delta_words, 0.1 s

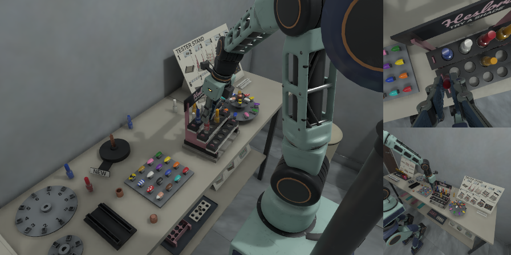R 56 611 778, -19 97 14, 63 1 78, 13. Base. Camera 796, 0 65 76, 100 0 0

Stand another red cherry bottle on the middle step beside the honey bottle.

R right 19 down 5 away 36 tipaway 1 ccw 4 close 5 B500500500
